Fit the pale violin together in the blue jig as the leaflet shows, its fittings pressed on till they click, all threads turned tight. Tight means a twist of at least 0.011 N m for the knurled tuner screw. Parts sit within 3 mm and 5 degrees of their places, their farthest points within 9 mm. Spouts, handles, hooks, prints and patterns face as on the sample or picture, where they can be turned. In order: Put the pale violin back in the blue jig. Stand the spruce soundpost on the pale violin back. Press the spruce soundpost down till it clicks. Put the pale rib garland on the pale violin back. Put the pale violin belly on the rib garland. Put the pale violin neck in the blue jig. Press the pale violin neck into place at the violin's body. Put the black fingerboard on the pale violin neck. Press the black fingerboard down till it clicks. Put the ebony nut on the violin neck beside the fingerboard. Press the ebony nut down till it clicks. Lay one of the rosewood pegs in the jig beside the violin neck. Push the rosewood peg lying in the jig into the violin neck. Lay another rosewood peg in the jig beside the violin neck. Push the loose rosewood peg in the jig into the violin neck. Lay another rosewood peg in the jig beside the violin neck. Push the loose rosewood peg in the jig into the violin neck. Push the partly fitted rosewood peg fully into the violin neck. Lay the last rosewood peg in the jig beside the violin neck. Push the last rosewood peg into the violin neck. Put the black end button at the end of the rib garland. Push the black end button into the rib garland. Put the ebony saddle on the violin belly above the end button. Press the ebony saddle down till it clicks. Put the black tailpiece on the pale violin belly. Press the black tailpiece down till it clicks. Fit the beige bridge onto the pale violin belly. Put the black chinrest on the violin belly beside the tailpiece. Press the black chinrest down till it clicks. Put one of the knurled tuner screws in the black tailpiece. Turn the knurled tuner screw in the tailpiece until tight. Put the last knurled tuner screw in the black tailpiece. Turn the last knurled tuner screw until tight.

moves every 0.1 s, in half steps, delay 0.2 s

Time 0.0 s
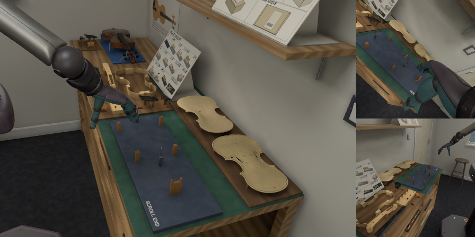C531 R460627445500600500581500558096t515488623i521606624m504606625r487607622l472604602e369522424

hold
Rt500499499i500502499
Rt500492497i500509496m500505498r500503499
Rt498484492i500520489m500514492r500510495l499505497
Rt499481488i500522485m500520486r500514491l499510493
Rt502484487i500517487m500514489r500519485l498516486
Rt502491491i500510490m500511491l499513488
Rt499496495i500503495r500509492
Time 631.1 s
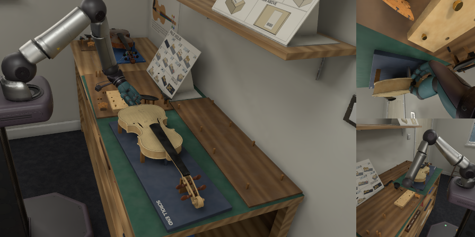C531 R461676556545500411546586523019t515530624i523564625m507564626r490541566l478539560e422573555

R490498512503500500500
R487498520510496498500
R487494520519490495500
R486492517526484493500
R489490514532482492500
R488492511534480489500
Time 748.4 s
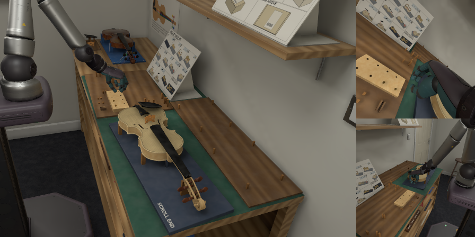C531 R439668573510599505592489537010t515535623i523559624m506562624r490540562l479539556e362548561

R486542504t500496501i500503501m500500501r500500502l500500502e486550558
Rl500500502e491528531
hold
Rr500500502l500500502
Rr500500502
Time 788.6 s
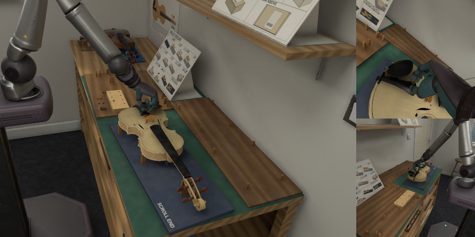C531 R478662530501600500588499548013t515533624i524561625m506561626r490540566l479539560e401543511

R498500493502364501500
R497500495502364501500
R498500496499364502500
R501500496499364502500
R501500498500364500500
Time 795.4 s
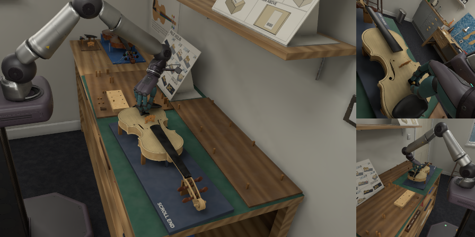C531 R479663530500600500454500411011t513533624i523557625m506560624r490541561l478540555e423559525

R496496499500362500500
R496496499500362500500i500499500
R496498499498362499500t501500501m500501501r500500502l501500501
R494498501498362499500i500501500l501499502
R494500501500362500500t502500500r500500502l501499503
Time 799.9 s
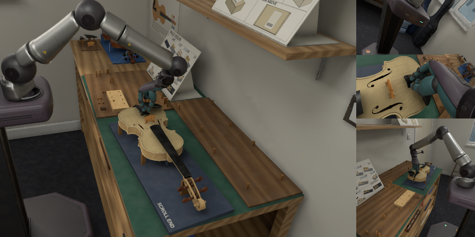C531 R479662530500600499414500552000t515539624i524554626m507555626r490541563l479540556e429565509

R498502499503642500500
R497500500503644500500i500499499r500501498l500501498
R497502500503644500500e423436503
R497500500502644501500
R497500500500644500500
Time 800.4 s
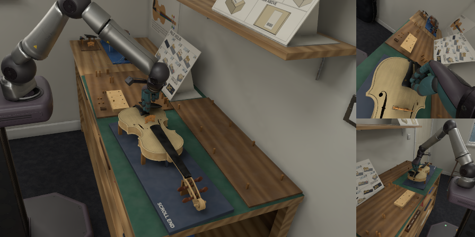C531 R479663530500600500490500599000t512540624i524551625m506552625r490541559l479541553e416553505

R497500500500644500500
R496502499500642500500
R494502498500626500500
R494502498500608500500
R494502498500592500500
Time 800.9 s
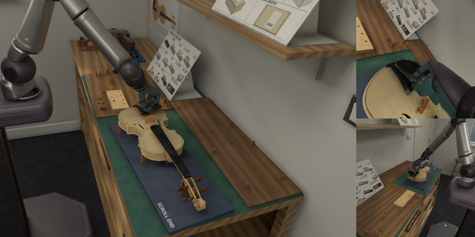C531 R479663530500600500575500566000t510540623i524552624m506550624r490541558l478541553e402543510

R496502499500592500500e483494492
R496502499500606500500
R496502499502622501500
R497500500500634500500
R496500502500640500500
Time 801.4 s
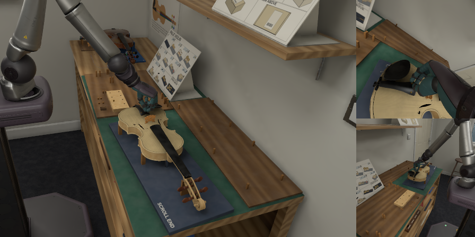C531 R479663530500600500600500504000t509541623i524552624m506551624r490541558l478541553e399542512

R495500503500642500500
R493500505500642500500t506506499m500499500r499501499
R494502508500642500500i499499500
R495502506500642500500
R498502506502642501500
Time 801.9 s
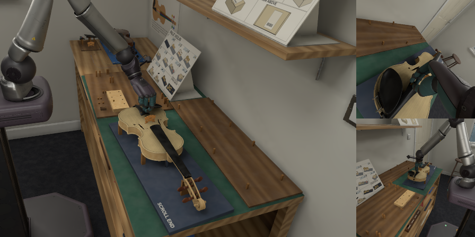C531 R479663529501600500562500422000t508540623i524551624m506552624r490542558l478541553e408547521

R499502504500642503500
R499502502500642503500
R497502500500626503500t505503500m500499500e568562498
R498500499499586502500t500501500i500499500m500499500
Rt499498500i500502500m500501500
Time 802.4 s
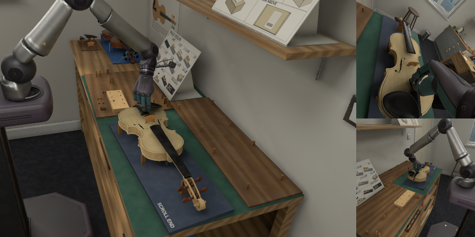C531 R479663530501600500472500404000t509540624i523551625m506553625r490542558l478541552e422559526

Rt499496499i500504500m500503499
R496500499500508500500t501494500i501508500m500507499r500500501l500500501
Rt504495501i500508501m500507500r500500503l500500503
Rt505497501i500506501m500506501r500500504l500499503
Rt505499501i500505501m501504501r500500504l500500503
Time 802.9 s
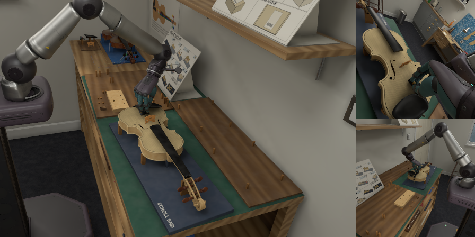C531 R479663530501600499446500416007t508535623i523556624m506558624r490542558l478541553e425562525

Ri501505501r500500502l500500502
Rt502500500r500500502
Rr500500502l500500502
Ri501505502
Rm500501501r500499501l501500501
Rr500499501l501499501
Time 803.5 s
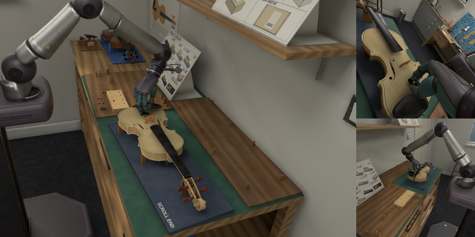C531 R479663531501600499446500416013t514533624i523559625m507562625r490542565l478540558e425562525

hold
R498498496t501499500i501507501m500501501r500499501
R498486496
R496472499500498500500t500499500i501507501
R489458507500488500500i500502500m500500499
R482452519500476500500i499497499
R475458528498464499500i499496499
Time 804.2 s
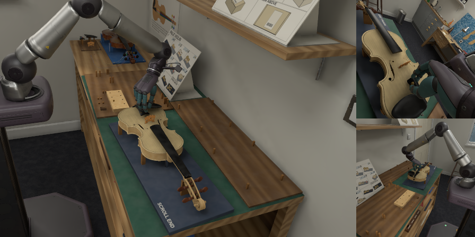C531 R478659531500600499447500415017t515532624i524566626m507563626r490540566l478540559e423560524

R470470535498456499500
R467480538498452499500i500498500
R464488538498450499500
R464492538498450499500
R464498538498450499500
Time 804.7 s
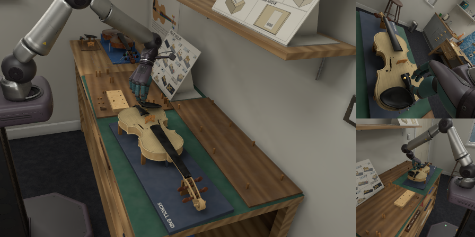C531 R473654537501600499473499404015t515532624i524562625m507562625r490540566l478540559e415553526

R466502539498450499500
R466504539498450499500
R464504538498450499500
R464504538498450499500
R464504538498450499500
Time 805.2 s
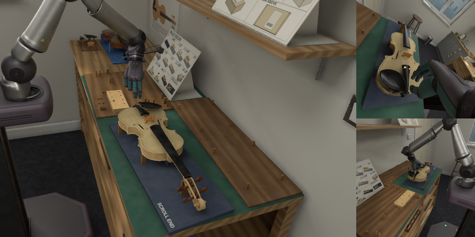C531 R466654545503600498508498400015t515532624i524562625m507562625r490540566l478540559e409548527

R464504538498448499500
R464504538498448499500
R464506538500450497500
R464508538500450497500
R466510536498450499500
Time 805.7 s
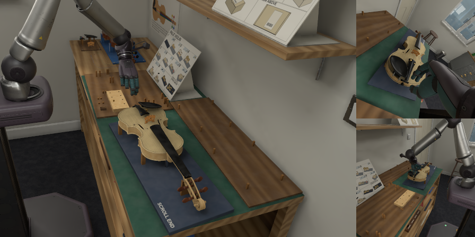C531 R460655553504600498542496409015t515532624i524562625m507562625r490540566l478540559e402545528

R466512536498450499500
R464512538498450499500
R464514538498450499500
R464516538498450499500
R464518538498448499500
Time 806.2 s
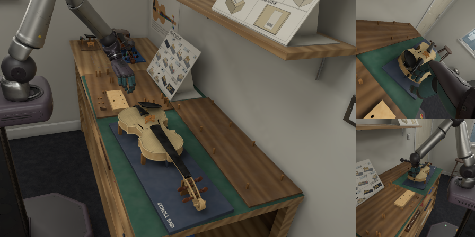C531 R453657561506600499570495429015t515532624i524562625m507562625r490540566l478540559e398542528

R466520536498450499500
R466520536498450499500
R466520536498450499500
R464522538498450499500
R466522536500448497500
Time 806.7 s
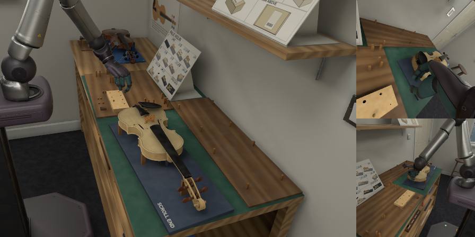C531 R447661568507600499589493454015t515532624i524562625m507562625r490540566l478540559e396542529

R466522536501448498500
R464522535500450500500
R464522535498450499500
R464526538498450499500
R464532538498450499500
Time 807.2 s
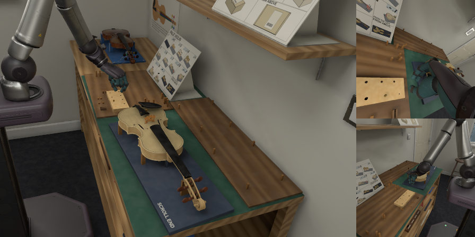C531 R440666577508600501599492491015t515532624i524562625m507562625r490540566l478540559e396542531

R466540536498450499500
R467548535498450499500
R469550532500454500500
R474546526500464500500
R481534518500474500500
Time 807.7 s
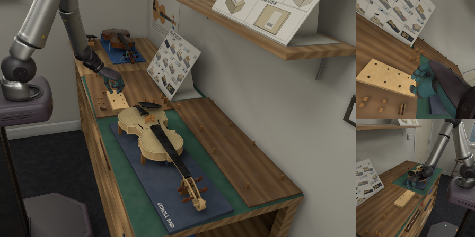C531 R434674585508600502596491526015t515532624i524562625m507562625r490540566l478540559e402546535

R488520508
hold
hold
hold
hold
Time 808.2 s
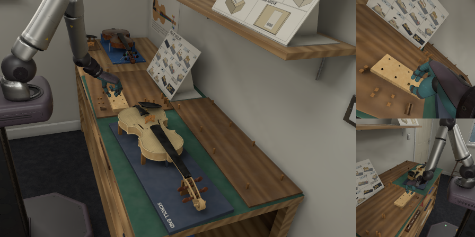C531 R431679588508600503593491536015t515532624i524562625m507562625r490540566l478540559e406549537

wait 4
R500506497
R501516498
R501526498
R503532500501500498500
R501532498
R501526498
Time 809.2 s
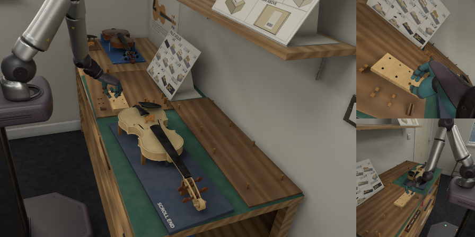C531 R432682588508600503593492536015t515532624i524562625m507562625r490540566l478540559e410552539

R501516498
hold
hold
hold
Rt500505500i500495500m500495500
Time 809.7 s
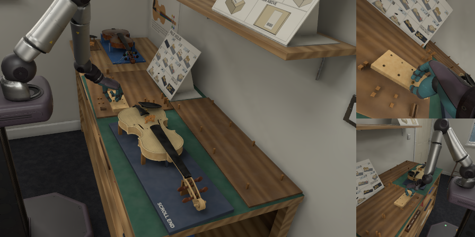C531 R432686588508600503593491536015t515532624i524562625m507562625r490540566l478540559e413556541

hold
Rt500505500i500495500m500495500
Rt500499500i500495500m500495500
R500500497i500495500m500495500
Ri500495500m500495500
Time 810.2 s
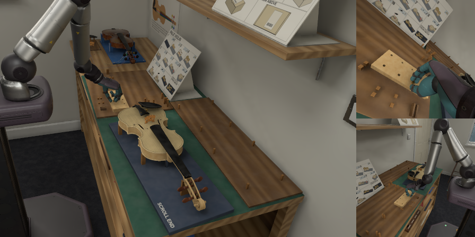C531 R432686588508600503593491536006t515534625i524556626m507556625r490540566l478540559e413556541

Rt500505499i500499499m500500499
Rt501508498i499499499m500500499r500500498l501500499
Ri499499499m499499499r500500497l501500498
Rr500500497l500500497
Rr500500497
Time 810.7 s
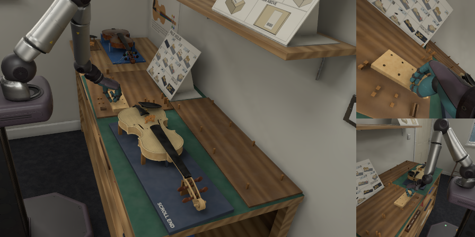C531 R432686588508600503593491536003t515535624i523553625m506554625r490540564l479540558e413556542

Rm500499500r500501498l500500498
Rr500501498
hold
R500496497
R500496497
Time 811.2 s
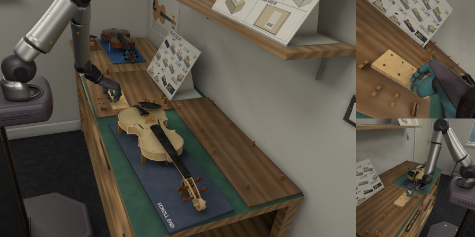C531 R432686588509600503593491536001t515537624i523553625m506553625r490541561l478540555e413556542

R500494497
R498492499
hold
hold
hold
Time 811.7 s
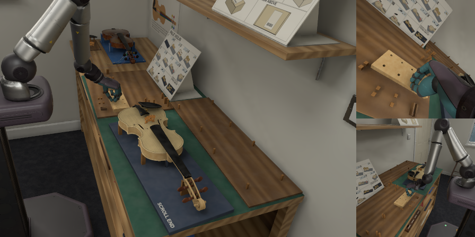C531 R432685588509600503593491536000t515538624i523553625m506553625r490541561l478540555e412555541

hold
R500486497
R501472496500498500500
R507456488500486500500
R513448477500474500500
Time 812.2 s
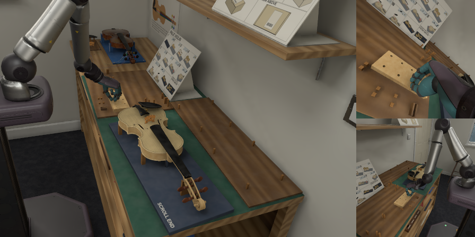C531 R432684588508600503593491536000t515538624i523553625m506553625r490541561l478540555e411553540

R519446467500462500500
R523446462498454499500
R525448459497450500500
R524450458497448500500
R525452456497448500500
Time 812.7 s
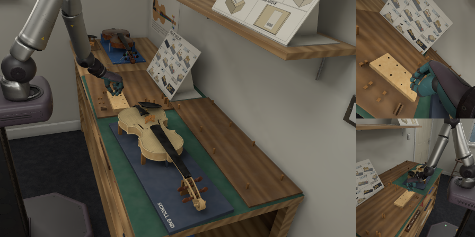C531 R436673583508600505581491558000t515538624i523553625m506553625r490541561l478540555e403545526

R524452455497448500500
R526454454497448500500
R526456454497448497500
R529460454498450499500
R529464454498450499500
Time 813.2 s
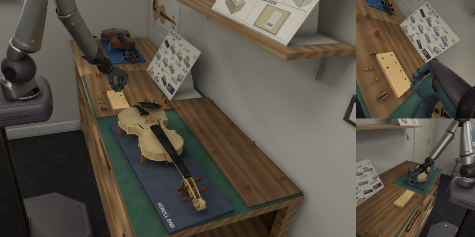C531 R440664575505600505555493583000t515538624i523553625m506553625r490541561l478540555e401544502

R531468455498450499500
R529472457498448499500e524570378
R529476457498448499500
R527480457498448499500
R525486459498448499500
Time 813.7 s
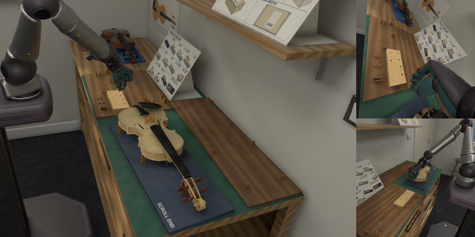C531 R446658567504600505523494597000t515538624i523553625m506553625r490541561l478540555e405556475

R525490459500450500500
R525494459500450500500
R525494459497448500500
R526496462497448500500
R526496462497448500500
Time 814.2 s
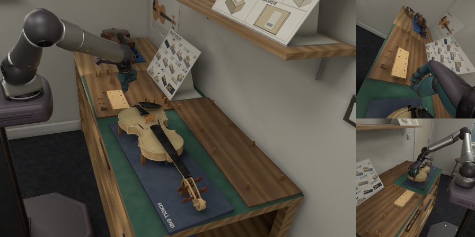C531 R452656558503600506487495599000t515538624i523553625m506553625r490541561l478540555e411570463

R524496460497448500500
R524494460497448500500
R524494460497448500500
R524494460497448500500
R526494462498448499500
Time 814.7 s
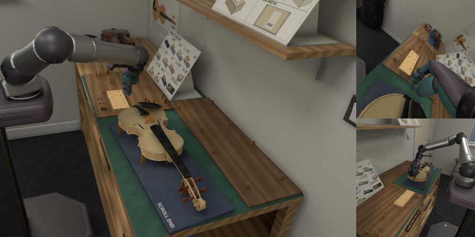C531 R457656551501600505453496588000t515538624i523553625m506553625r490541561l478540555e418580461

R526494462498450499500
R524496463496448499500
R524496460496448499500
R523496462496448499500
R524496460497448500500
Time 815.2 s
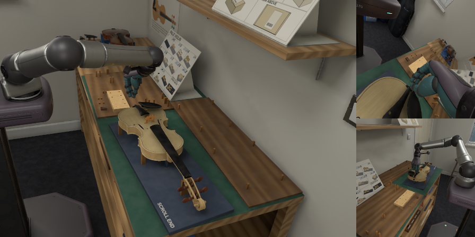C531 R462655543500600503425498566000t515538624i523553625m506553625r490541561l478540555e425585465

R524498460497450500500
R526500462497448500500
R524506463497448500500
R524510463496448499500
R523512462496448499500e526522526
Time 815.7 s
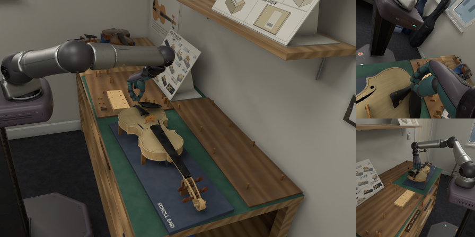C531 R468655535500600502407499536000t515538624i523553625m506553625r490541561l478540555e430589470

R523514462496450499500e520508529
R519512467498456499500e515496530
R517510473498464499500e510488529
R509506482498476499500
hold
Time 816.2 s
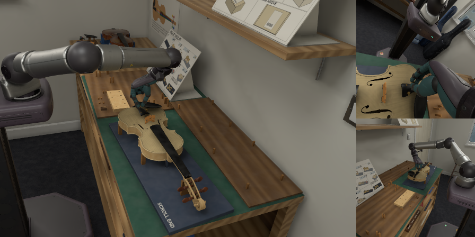C531 R472658528500600500400500504000t515538624i523553625m506553625r490541561l478540555e434590476

R501500496
hold
hold
hold
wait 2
R496498502
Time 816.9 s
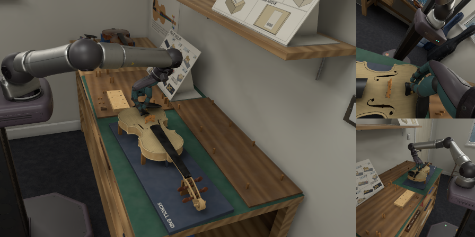C531 R473658527500600500400500498000t515538624i523553625m506553625r490541561l478540555e434589477

hold
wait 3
R496502502501500493500
R494504501501498486500
R492504501501498480500
R492504501500500477500
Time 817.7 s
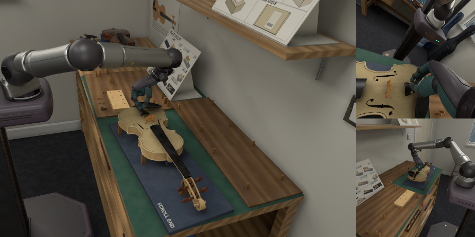C531 R473658527502600500400502498000t515538624i523553625m506553625r490541561l478540555e434588476

R494506501501500483500
R497508500502500488500
hold
R497504500
hold
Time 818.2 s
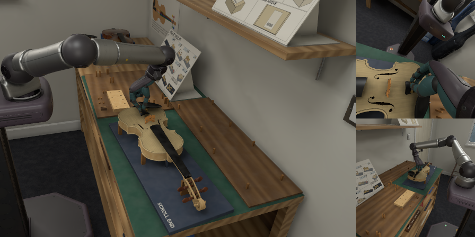C531 R473660527513599500401513498000t515538624i523553625m506553625r490541561l478540555e431585473

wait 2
R497500500
R498502499500502500500
R498504499
R498506499
R497506500499500502500
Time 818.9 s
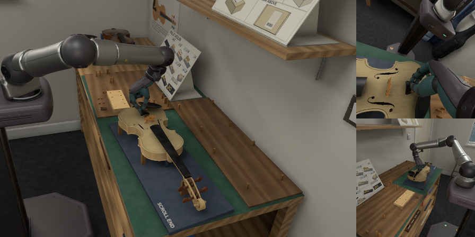C531 R473661527514599501401514498000t515538624i523553625m506553625r490541561l478540555e431586473

R499504502499500504500
R500502500499500507500
R500500500498500512500
R500500500500500513500
R500500500500500516500
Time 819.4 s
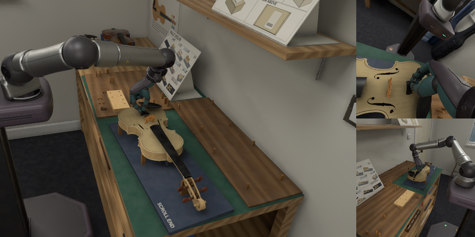C531 R473662527510599500401510499000t515538624i523553625m506553625r490541561l478540555e432587474

R502500501500500516500
R501500498499500514500
R500498500
hold
hold
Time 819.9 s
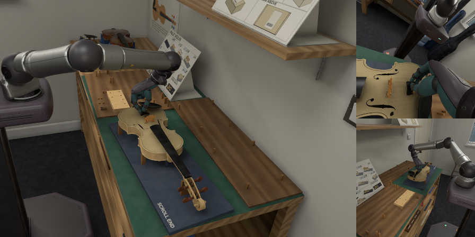C531 R473662527501600500400501499000t515538624i523553625m506553625r490541561l478540555e435590477

hold
R498500499500542500500t500504499i500498499m500498499
R498500499500584500500t500505499i500497499r500501499l500501499e473502450
R497500497500616500500r500501498
R497500497502630501500l500501498
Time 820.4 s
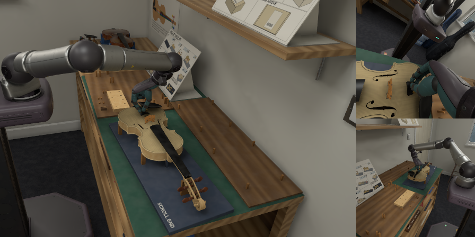C531 R473662527500600499401500516000t515539624i524552625m506553625r490541560l478540555e434590474

R497498497503636500500t501505499m500497499
R497498497503638500500r500500499
R497498497502640501500
R496500499502640501500e399434447
R497500500502640501500
